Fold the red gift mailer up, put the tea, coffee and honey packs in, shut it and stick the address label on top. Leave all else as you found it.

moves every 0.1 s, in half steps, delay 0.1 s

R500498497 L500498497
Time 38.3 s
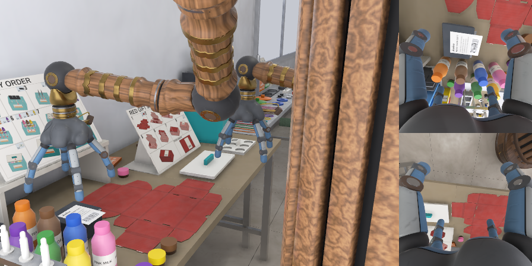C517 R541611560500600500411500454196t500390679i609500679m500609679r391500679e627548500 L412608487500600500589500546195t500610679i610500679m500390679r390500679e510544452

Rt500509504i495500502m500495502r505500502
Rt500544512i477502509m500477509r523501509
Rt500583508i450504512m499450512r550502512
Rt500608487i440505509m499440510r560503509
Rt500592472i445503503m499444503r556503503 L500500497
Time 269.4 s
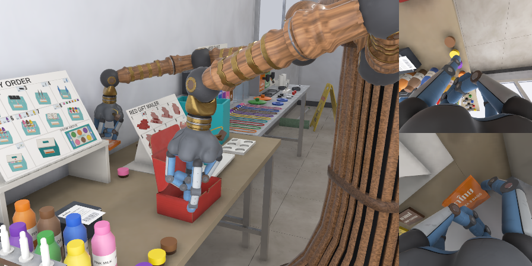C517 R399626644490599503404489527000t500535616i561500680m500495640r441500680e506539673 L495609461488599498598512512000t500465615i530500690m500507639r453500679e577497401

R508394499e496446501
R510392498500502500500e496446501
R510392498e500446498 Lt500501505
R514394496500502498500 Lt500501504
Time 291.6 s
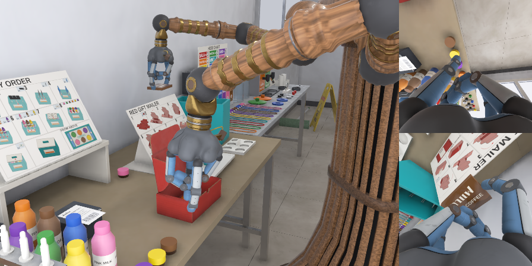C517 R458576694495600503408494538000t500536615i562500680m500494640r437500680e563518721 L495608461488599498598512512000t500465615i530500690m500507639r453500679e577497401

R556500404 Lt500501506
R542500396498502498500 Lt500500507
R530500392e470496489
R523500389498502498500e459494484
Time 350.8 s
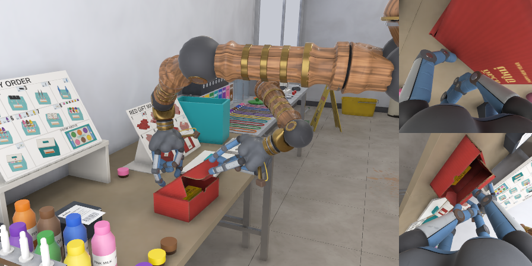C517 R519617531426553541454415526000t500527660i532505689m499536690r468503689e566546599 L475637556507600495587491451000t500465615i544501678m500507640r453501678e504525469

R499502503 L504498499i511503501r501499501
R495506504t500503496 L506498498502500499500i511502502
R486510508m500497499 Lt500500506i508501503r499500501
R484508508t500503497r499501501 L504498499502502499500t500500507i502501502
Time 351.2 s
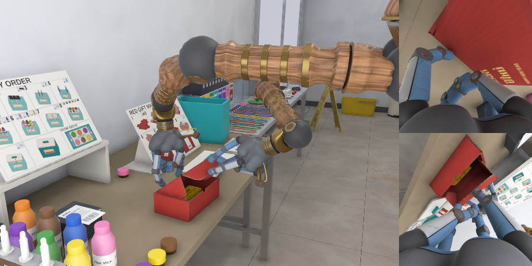C517 R518618531426553542454415526000t500528659i532505689m499536690r469503689e567546599 L475637555507600496587492452000t500465615i553500679m500508639r454499679e503524468

R491504505t500501499m500498500 Li495501502r498502500
Rm500499500 Li491502500r497503500
Rm500499500r497501501 Li489502499r497504500
Rt500501499m500497499r494501501 Lt500501505i486503496r498505500
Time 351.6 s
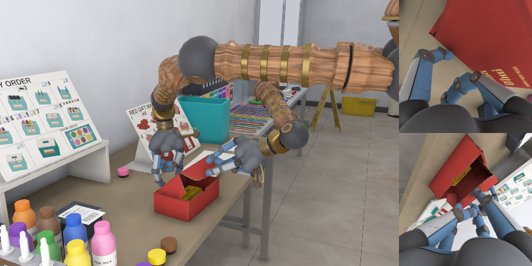C517 R517619532426553542454415526000t500527660i532505689m499536690r470503690e567546600 L475637556507600496587492451000t500465615i548499680m500507640r452499679e503524468

R502498499500500500500r495501501 L502498499500500500500i489504496r499506500
Rr499501500
Rm500499500r497501500
Rm500499500r497501500
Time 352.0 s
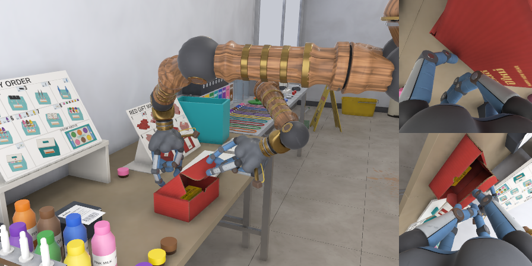C517 R517619532426553542454415526000t500527660i532505689m499535690r467504690e567547600 L475637556507600497587492451000t500465615i538501677m500508639r451501679e503524468

Rr495501500
R499500503r499501499
R495502504 L506498498
R492504507501500502500 L506500498497500499500
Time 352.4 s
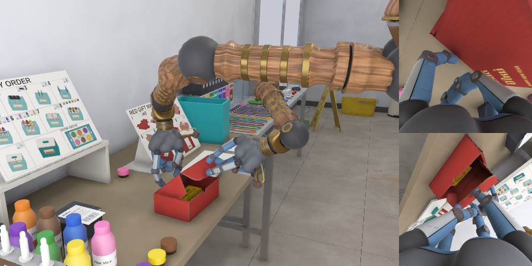C517 R517619532426553541453415526000t500527660i531505689m499536690r466504689e567547600 L475637556507600497587492451000t500466615i538501677m500508639r451501679e503524467

R490504508t500502499m500497500r501500500 L506498498
R486506509r502499500
R478508515t500502499i501501501m500496499
R470510518t500501499i502501501m500496499r502499500e505494509
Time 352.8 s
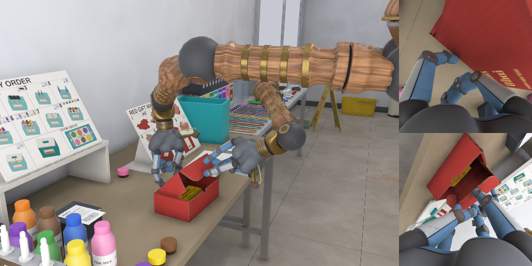C517 R513620534426553541454415526000t500527661i532504690m499537691r467504689e568547601 L475637555508600496587491451000t500466615i538501677m500508639r451501679e503525468

R469510520e505488513
R476506516i504502501m500496499r502500500
R488502507t500502498
Ri503501500r500502500
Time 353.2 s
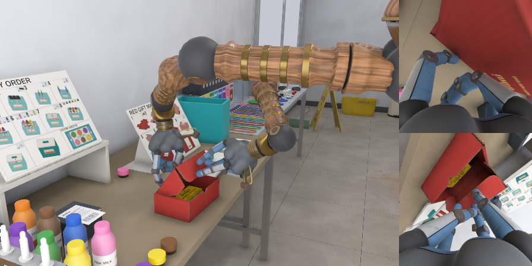C517 R508622537426553542454415526000t500527660i532505690m499535690r469503689e568545602 L475637555508600496587491451000t500466614i537502677m500508639r451502679e503525468

Ri504501500m500497500 Lt500500508i513498503m500507490r503498500
Lt500500505i515496504m500507489r504496500
R501502502498500494500i501501500m500497499 Lt500501505i515495504r506495500
R500508500492500486500i499500500m500498499r499500501 L504498499i514496502r506496499
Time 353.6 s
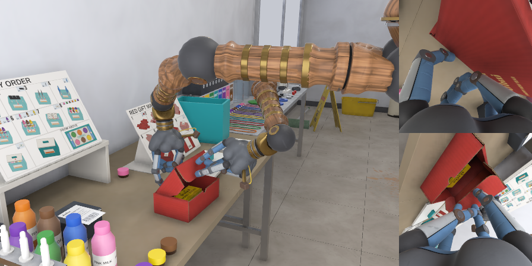C517 R508622537427554541453416526000t500527660i535506690m499537691r469504689e569545603 L475636555508600495587491451000t500465615i550498680m500508639r454497679e503525468

R499510498487500477500 Li510499500r504500499
R500512500486498473500i498499500m500497499r499500500e520494529 L504500500t500500506i503504499r500504499
R504516499484498474500m500498500e519494527 L506500500t500500507i493509497r496510500
R506526498484500474500m500498500e518504525 Li490510497r492511500
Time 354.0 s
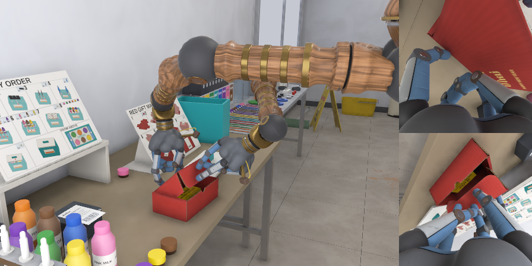C517 R509625536437570535439428534000t500528660i533505690m499533689r469504689e572544608 L475637555507600496587491451000t500465615i556496679m500508639r456494678e503525468

R507534497484500474500m500498500e519516521 Lr490511500
R506536498486500475500t500501498m501500500e516514520 Li493508499r490511501
R506534498487500477500 L505498496t500501505r494511501
R509532495488500481500m500501500 Lr499508502
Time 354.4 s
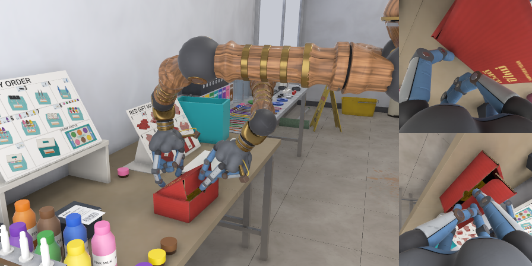C517 R511633534451583527428444540000t500526660i532505690m499532689r468503689e574547611 L475637555507600496587491451000t500465615i547501678m500507639r447504679e503525468

R511532496493500488500
R511532496496500495500t500502498m500500499 Lr508493499
R510532498499500496500t500500499i502497500m501499499 Lt500500506r513489497
Rt500501498i503494501m501498499 Lt500500507r513489497
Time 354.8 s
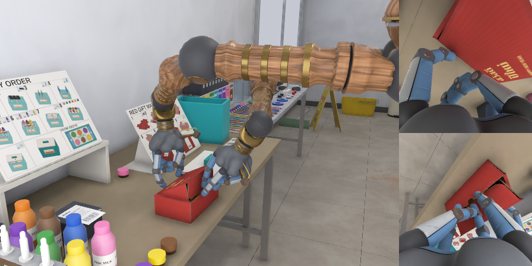C517 R514638532454586524425448542000t500527660i530516688m498532688r468503689e576551612 L476636555507600496587491451000t500465614i547501678m500508639r453500679e503525468

R500520504t500500499i503490501m501501500 Lr503497499
Rt500502498i501494500m500499500 Lr496503501
Rt500501499i499498500m500502501 Lr494505501
Rm500500501 Lt500501505r496503501
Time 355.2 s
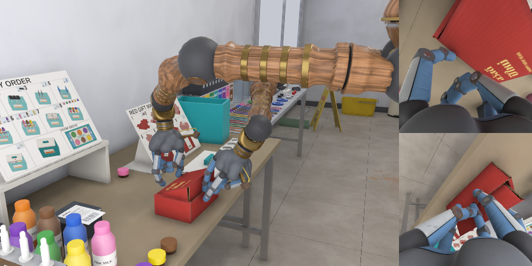C517 R514640533456586524424450542000t500526660i533505689m500531688r468503689e576552611 L475637555508600496587491451000t500465615i547502678m500507639r455499678e503525468

R502498499500500500500m500502501
Rm499501500 L502498499500500500500
Rt500500499m499500500
Rt500501498 Lt500500506
Rt500500499m499501500 Lt500500507
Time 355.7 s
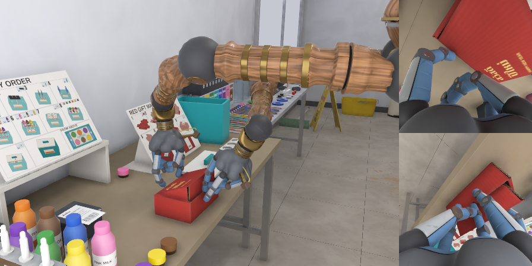C517 R514640533456586524424449542000t500525660i532505690m499531688r468503689e576552611 L475637555508600496587491451000t500465614i547502678m500508639r453500679e503525468

Rt500502498
R503500501t500501500m499501500 L504498499
Rt500497503 L504498499500502500500
Rt500500499 Lt500501505
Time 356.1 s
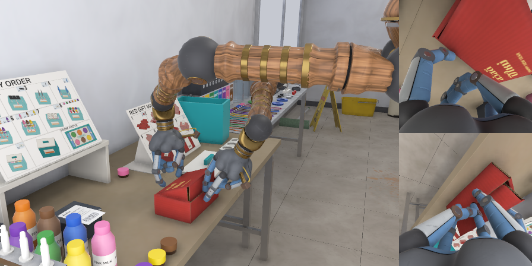C517 R514640533456586524424449542000t500525660i532505690m500531688r468503689e576552611 L475637555508600496587491451000t500465615i547502678m500507639r453500679e503525468

Rt500500499m499500500
Rt500501499m499499500 L504498499
Rt500501500m498498500
Rm498497500 Lt500501506
Rm498495499 Lt500500507
R517494494m498493498 L499488498
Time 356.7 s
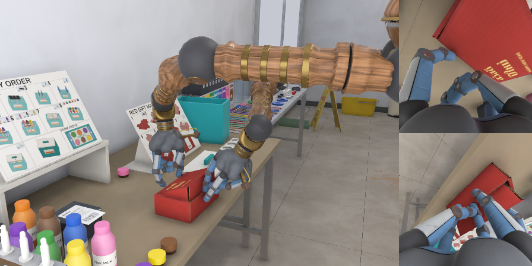C517 R514640533456586524424449542000t500525661i532505690m500530688r468503689e576552611 L476637555508600496587491451000t500465614i547502678m500508639r453500679e503525468

R538484483499500498500m498493498 L494470496
R540458480t500501499e496484501 L494468496
R525424486499498496500m500500499e497460510 Lt500501505
R494408500496496489500m500502499e503446520
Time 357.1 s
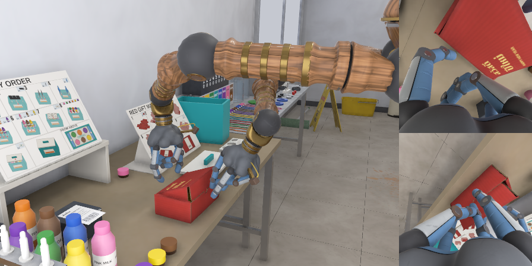C517 R521631530456587523423451541000t500524661i532505690m499529688r468503689e576548612 L474632555508600495587491451000t500465615i547505678m500507639r453500679e503522467

R464412518490498480500t500500499m500503499e510444526
R439434532487500477500m500506501
R423458540488500479500t500500499m500504501 Lt500501506
R427488539492500486500t500502500m500500501e504494505 Lt500500507
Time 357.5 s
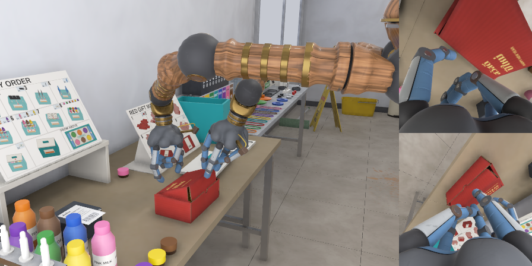C517 R509617536470594516417466544000t500525659i532505690m499534688r468503689e578540616 L474632555508600495587491451000t500465614i547505678m500508639r453500679e503523467

R441516531t500502500e499506498
R468534517t500503499m500497500e498518494
R498538501m500496500
R512528493m500498500 Lt500501505
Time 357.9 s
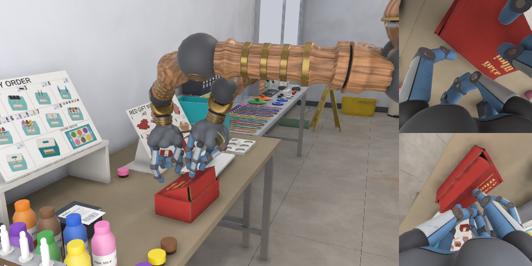C517 R501623540473595514416470544000t500527660i532505690m499533689r468504689e577542616 L474632555508600495587491451000t500465615i547505678m500507639r453500679e503522467

R512518493t500501499m500497499
R507508495t500501499m500499500r501499500
Rr501498500
Rm500497499 Lt500501506
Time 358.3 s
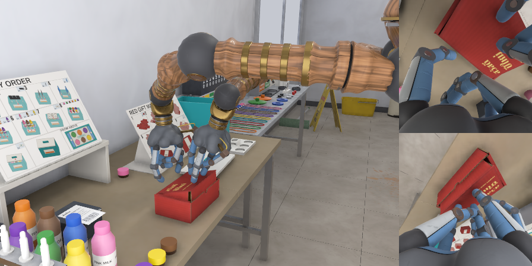C517 R503625539472595515416469544000t500527660i532505690m499533689r467505690e578544615 L474632555508600495587491451000t500465614i547505678m500508639r453500679e503522467

R502500499m500499500 Lt500500507
Rm500499500r501498500
R504502499
R504506499r501498500
R506510498t500502499 Lt500501505
R506512498r501498500
